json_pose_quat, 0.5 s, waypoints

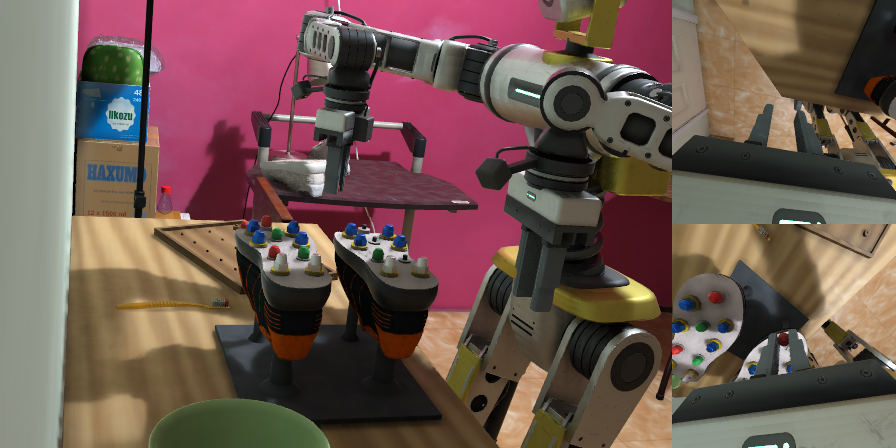R 356 -125 1033, 0 -1 -100, -70 -71 0, 15. L 330 359 1047, 0 0 -100, -14 -99 0, 30. Base. Camera 892 1043 1350, -41 -87 -28, -91 39 12
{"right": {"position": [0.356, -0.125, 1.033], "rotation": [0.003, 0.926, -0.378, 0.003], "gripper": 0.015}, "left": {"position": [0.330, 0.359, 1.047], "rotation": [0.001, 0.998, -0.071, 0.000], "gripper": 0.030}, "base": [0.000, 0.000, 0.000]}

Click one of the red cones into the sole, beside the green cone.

{"right": {"position": [0.321, 0.025, 1.036], "rotation": [0.002, 0.993, -0.121, 0.001], "gripper": 0.000}}
